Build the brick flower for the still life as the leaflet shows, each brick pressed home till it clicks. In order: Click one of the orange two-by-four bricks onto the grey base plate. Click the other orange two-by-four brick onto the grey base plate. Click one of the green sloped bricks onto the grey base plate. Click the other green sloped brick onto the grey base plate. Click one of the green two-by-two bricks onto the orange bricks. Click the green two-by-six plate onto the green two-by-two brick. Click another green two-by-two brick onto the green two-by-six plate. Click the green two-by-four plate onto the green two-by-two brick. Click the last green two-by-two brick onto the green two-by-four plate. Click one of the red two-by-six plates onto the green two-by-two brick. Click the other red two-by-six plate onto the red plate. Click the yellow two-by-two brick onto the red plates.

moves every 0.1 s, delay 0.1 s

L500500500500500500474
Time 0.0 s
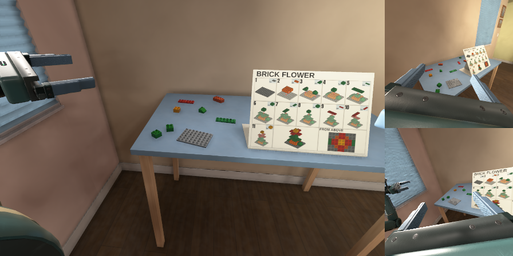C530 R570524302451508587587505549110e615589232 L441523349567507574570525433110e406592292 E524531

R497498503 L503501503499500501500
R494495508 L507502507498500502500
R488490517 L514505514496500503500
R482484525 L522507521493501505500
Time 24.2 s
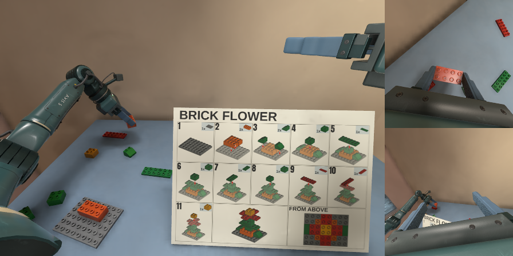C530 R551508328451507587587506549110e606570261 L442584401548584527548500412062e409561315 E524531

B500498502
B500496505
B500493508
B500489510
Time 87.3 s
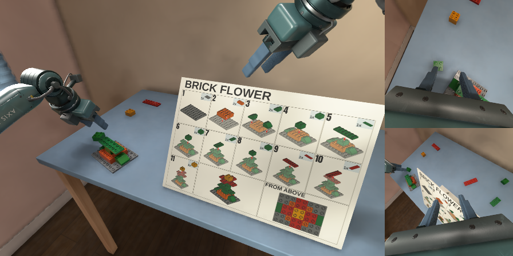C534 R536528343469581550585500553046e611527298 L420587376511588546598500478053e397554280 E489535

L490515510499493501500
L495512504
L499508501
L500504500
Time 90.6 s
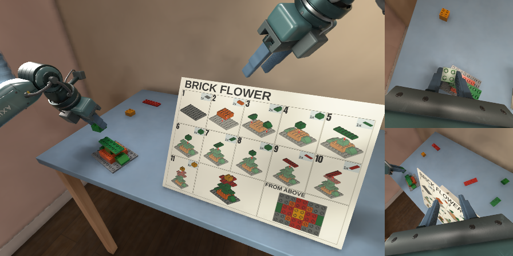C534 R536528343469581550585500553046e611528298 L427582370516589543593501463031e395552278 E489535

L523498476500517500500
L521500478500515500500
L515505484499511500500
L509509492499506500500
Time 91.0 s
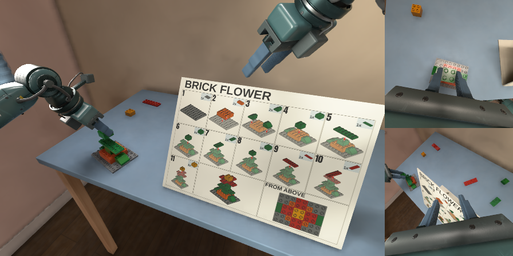C534 R536528343469581550585500553046e611528298 L436582360525589539582502443031e392554274 E489535

L504509497
L501506499500501499500
L499503500
hold
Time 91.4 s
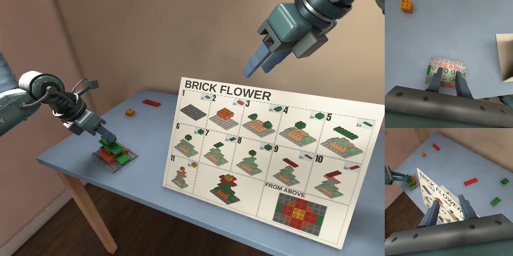C534 R536528343469581550585500553046e611528298 L438585358528589537579500439031e391556273 E489535

L500501500
hold
hold
hold
L500504500500500501500
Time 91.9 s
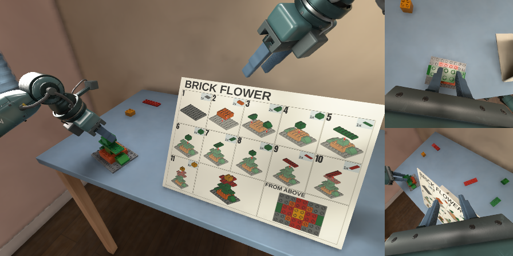C534 R536528343469581550585500553046e611528298 L438585358528589537580500439031e391556273 E489535

L500507500
L501507500
L500504500
L500503500
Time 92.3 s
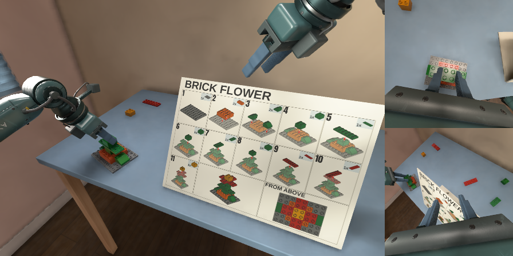C534 R536528343469581550585500553046e611527298 L438588358527589537580501439031e391557273 E489535

hold
L500502500
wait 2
L500507500
L499512499499499501500
L499516499
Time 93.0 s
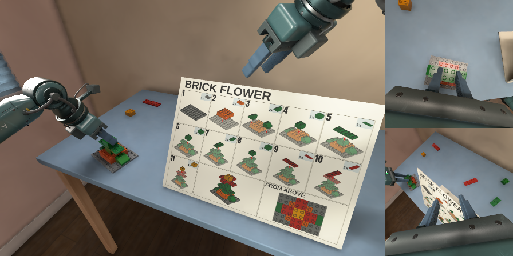C534 R536528343469581550585500553046e611528298 L438588359527589537580501439031e391558273 E489535

L499519498498500501500
L499520498
hold
hold
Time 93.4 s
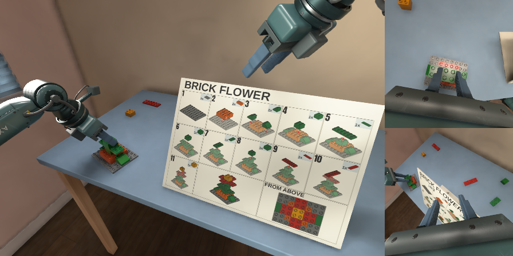C534 R536528343469581550585500553046e611528299 L438589359527589538580501440031e391558273 E489535

L499511499
L500503500499500501500
L500501500
L500500500500500501516
hold
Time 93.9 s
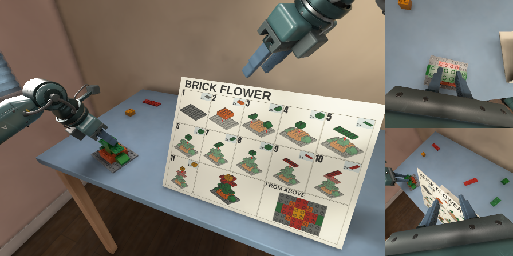C534 R536528343469581550585500553046e611527298 L438589358527589537580501440031e391558273 E489535

hold
hold
hold
hold
R506499506500499500538 L500492500
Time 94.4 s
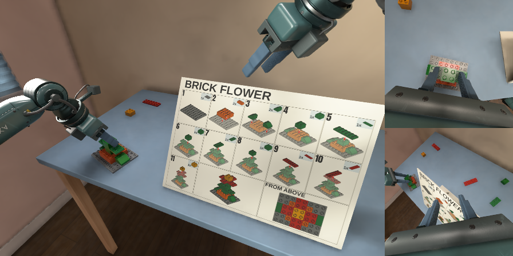C534 R536528343469581550585500553046e611527298 L438589358526589537580502440047e391558273 E489535

R514497514499498500500 L499483499
R524495524499497499500 L495475493500497500500
R532494531499496499500 L488473485500493499500
R536494535499495499500 L480484475500488499500
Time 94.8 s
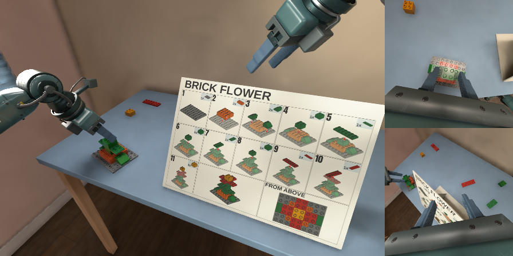C534 R542527349468582548583500555066e613528297 L437582357525589538581502441047e390555272 E489535

R538494536499494498500 L474498467500484499500
R539497534499494498500 L472506463500483499500
R541500532499494498500 L471507462500483500500
R544507527498494498500 L471506463500483500500
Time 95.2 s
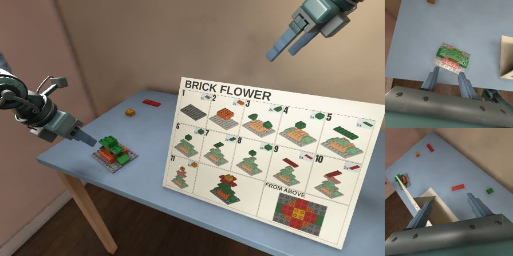C534 R558524364465583543578501563084e613529297 L427579344518588543592501460047e380554259 E489535

R545514520498493498500 L471507463500482499500
R542524508499493498500 L471507463500483499500
R539532497499493498500 L472506463500483499500
R534539488499494498500 L472505463500483500500
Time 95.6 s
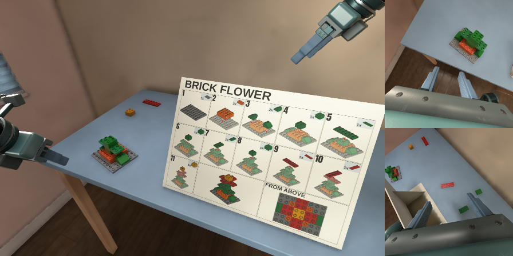C534 R579532372462585536570501572084e616533294 L412582325505588548599500489047e370551235 E489535

R528543484499494498500 L473505466500484500500
R521546486499494498500 L480504474500488500500
R518550490498494498500 L486503483500492500500
R513552496498494498500 L493502492
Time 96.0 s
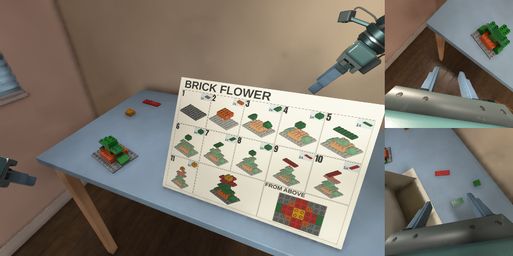C534 R589548367461586532564500577084e623539286 L403583313496587548600500508047e368547222 E489535

R508553502499495498500 L498501497499499500500
R503553507499495498500
R500552511499494499500e497508506 L500500501
R499552512499494499500e495508508
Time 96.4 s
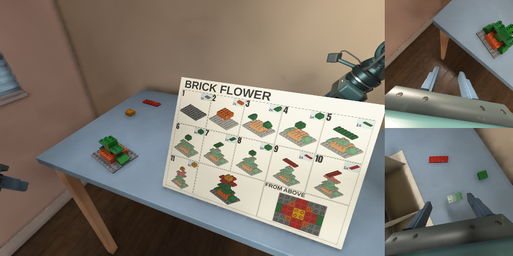C534 R593571367461588527557500582084e626543281 L401584311494588548599500512047e368546220 E489535

R499548511499496498500
R500537507499498498500
R500524503
R500514500500499500500
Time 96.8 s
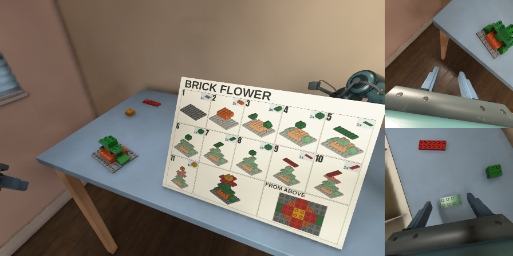C534 R592591372461589523552500586084e623547285 L401584311494588547599500512047e368546220 E489535

R499507500
R500503500
R500501500
hold
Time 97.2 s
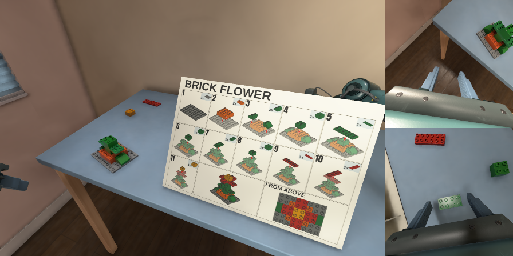C534 R592596372461589523551500586084e623548285 L401584311494588548599500512047e368546220 E489535

hold
R499506500500500500493
R499512500
R499514500
